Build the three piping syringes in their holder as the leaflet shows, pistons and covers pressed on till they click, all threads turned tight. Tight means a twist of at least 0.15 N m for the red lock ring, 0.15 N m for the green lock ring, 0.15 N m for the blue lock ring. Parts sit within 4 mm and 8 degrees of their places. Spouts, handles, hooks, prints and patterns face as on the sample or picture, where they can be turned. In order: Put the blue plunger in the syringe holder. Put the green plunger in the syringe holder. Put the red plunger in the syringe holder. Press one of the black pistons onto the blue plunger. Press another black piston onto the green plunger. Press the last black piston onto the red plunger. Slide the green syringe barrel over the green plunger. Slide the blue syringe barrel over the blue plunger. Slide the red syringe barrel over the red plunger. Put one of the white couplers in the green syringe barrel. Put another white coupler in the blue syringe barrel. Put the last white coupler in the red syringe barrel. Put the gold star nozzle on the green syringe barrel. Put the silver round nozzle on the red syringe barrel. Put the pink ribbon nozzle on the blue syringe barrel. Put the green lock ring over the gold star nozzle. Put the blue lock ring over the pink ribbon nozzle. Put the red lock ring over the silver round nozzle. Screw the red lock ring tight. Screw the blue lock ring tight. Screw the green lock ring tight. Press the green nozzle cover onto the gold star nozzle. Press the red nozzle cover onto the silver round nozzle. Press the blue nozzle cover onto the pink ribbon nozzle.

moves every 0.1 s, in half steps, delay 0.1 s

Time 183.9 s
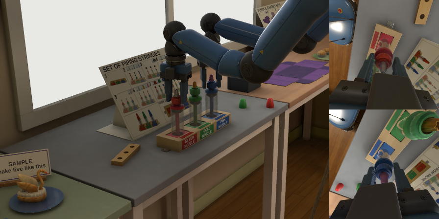C519 R539638701500600500406500466044e613590674 L506637659500600500412500547045e563595605

R502498500500426500460 L500500500500502500460
R502500498500472500460 L500500500500502500460
L502500500500500500460
R500500500500500500460 L500498498500500500490
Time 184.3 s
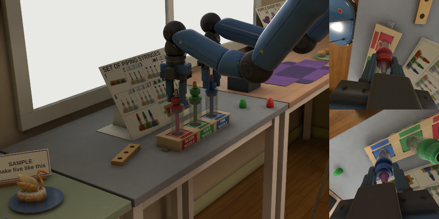C519 R539638701500600500423500437036e613590674 L506637659500600500412500548034e563595605

R500498500500500500490 L500498498500500500490
R500498500500504500490 L500500500500504500490
R500500500500540500490 L502500500500538500500
R500500500500588500500 L502500500500580500500
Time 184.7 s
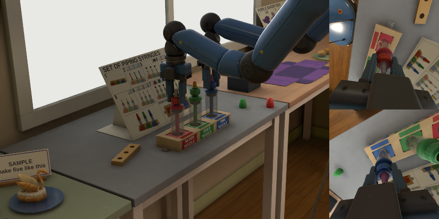C519 R539638701500600500415500447035e613590674 L506637659500600500418500558034e563595605

R500500500500612500500 L500500500500604500500
R500500500500616500500 L500500500498608500500
R500500500500616500500 L500500500498610500500
R500500500500616500500 L500500500500610500500
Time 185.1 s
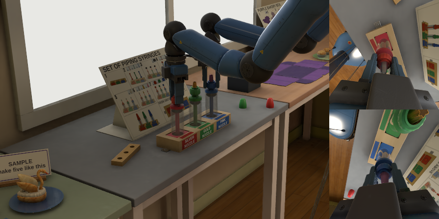C519 R539638701500600500405500531035e613590674 L506637659500600500486500599034e563595605

R500500500500618500500 L500500498500608500500
R500500500500618500500 L500500498500608502500
R500500500500618500500 L500500500500610502500
R500500500500616500500 L498500500500610502500
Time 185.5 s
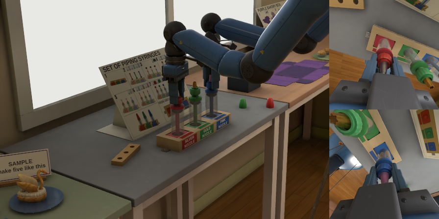C519 R539638701499600500455500589035e613590674 L506637659500600500555500583034e563595605

R500500500500616498500 L498500500500610502500
R500500500500616498500 L498500500500610502500
R500500498500618500500 L500500500500608502500
R500500498500618500500 L500500500500608502500
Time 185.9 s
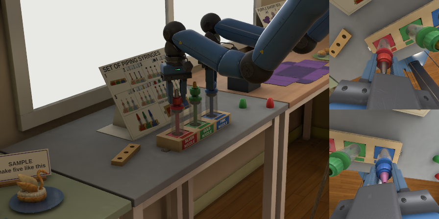C519 R539638701500600500541500591035e613590674 L506637659501600500599499514034e563595605

R500500500500616500500 L500500500502610502500
R500500500500618500500 L500500502502610500500
R500500500500618500500 L500500502502610500500
R500500500500618500500 L500500502502610500500
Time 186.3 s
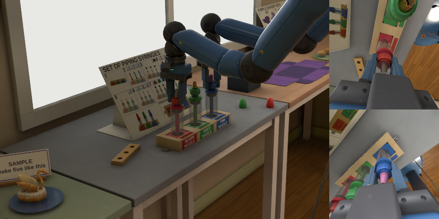C519 R539638701500600501599500514035e613590674 L506637659501600500570499429034e563595605

R500500500500616500500 L500500500502610500500
R500500500500616500500 L500500500502610500500
R500500498500618500500 L500500500502608500500
R500500498500618500500 L500500500502606500500
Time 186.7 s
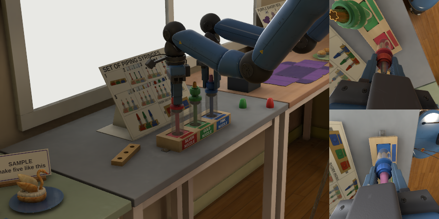C519 R539638701500600501580500440035e613590674 L506637659501600500504500400034e563595605

R500500498500616500500 L500500500502572500500
R500500500500616500500 L500500500502528500500
R502500500500580500500
R500500500500496500500 L500500500500500500500
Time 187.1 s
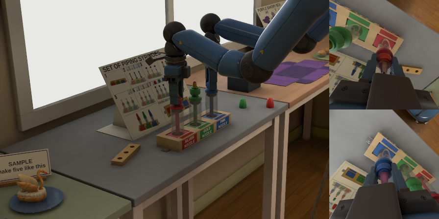C519 R539638701500600500508500400035e613590674 L506637659500600500463500407034e563595605

hold
hold
hold
hold
R500500500500508500500 L500500500500512500500
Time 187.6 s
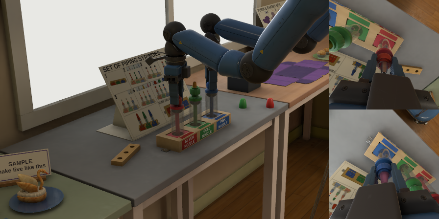C519 R539638701500600500518500402034e613590674 L506637659500600500463500407034e563595605

R500500500500520500500 L500500500500522500500
R500500500500526500500 L500500500500528500500
R500500500500530500500 L500500500500528500500
R502500500500524500500 L500500500500518500500
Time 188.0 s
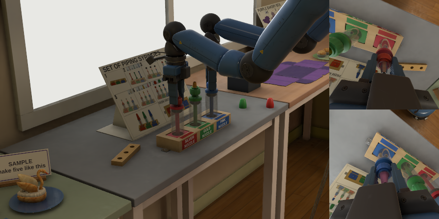C519 R539638701500600500506500400035e613590674 L506637659500600500450500414034e563595605

hold
L500500500500506500500
hold
R500500500500504500518 L500500500500504500519
hold
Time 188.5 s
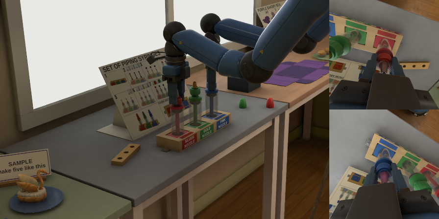C519 R539638701500600500500500400035e613590674 L506637659500600499446500416034e563595605

hold
hold
hold
hold
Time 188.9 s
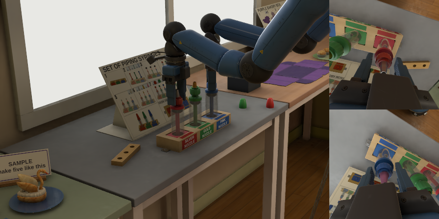C519 R539638701500600500499500400053e613590674 L506637659500600499445500417053e563595605

hold
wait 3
R502498498 L502498498
hold
hold
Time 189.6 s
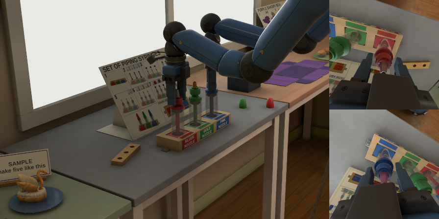C519 R539638701500600500498500400053e613590674 L506637659500600500445500417053e563595605

hold
R500480500 L500480500
R500458500 L500460500502500502500
R500440500503500507500 L500444500512500511500
R504434501505498513500 L502438502518496518500
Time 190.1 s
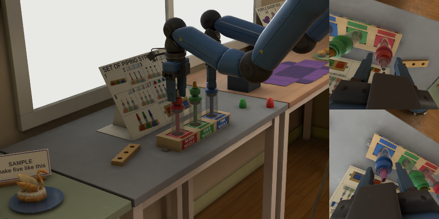C519 R539632701499600501498501400053e613590674 L506631659498600501445500417053e564595605

R525454509505492513500 L505450505517476514500
R548482525506478510500 L508468510513450505500
R569508538509448504500 L509482514513420495500
R582524547511420498500 L511490517513400488500
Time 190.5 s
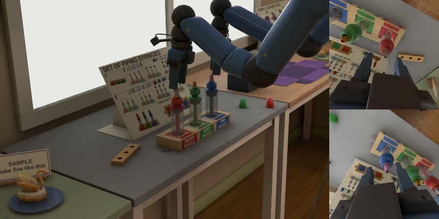C519 R546624705489599505512506401053e622597674 L507622660488599511469507405053e566597603

R584532555511406494500 L511496517513394487500
R581532561510402492500 L509498514513394488500
R569532566507400487500 L510498510513396488500
R557532574503400484500 L510498510513398487500
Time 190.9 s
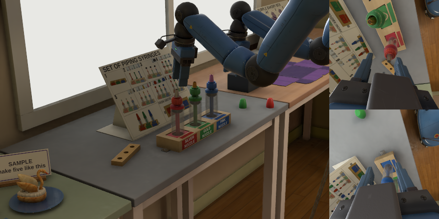C519 R562630716490599506567511427053e632601675 L509621663488599512539516409053e567597604

R543534583499400485500 L508498512513398487500
R529534590497400487500 L507500514511398486500
R521542589498400489500 L509500514511398486500
R519560582499398496500 L512500513511394486500
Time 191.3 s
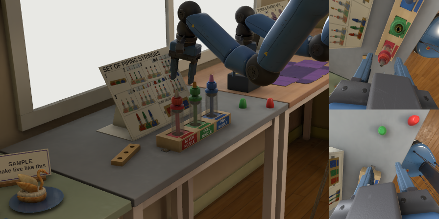C519 R572638734498600501600502494053e633599684 L511621666488599512592515465053e567597606

R516576569500398500500 L512500513511392486500
R510586547500408500500 L512498511511390486500
R505586526502430500500 L512498511514388485500
R500568510502460502500 L510500512514386485500
